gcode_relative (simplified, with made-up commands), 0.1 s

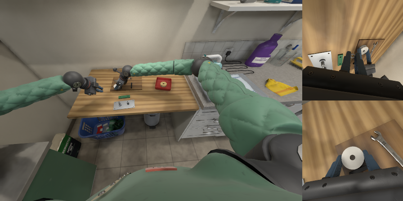R 862 121 25, 22 58 -79, 93 -36 0, 56. L 744 217 110, 43 -33 -84, 87 -11 49, 12. Base. Camera 140 -14 627, 62 -15 -77, -23 -97 0

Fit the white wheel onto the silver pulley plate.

T1 G91 G1 X0.2 Y0.1 Z9.9 A0.0 B0.0 C0.0 S46.7
T2 G91 G1 X0.0 Y0.0 Z0.0 A0.0 B0.0 C0.0 S0.0
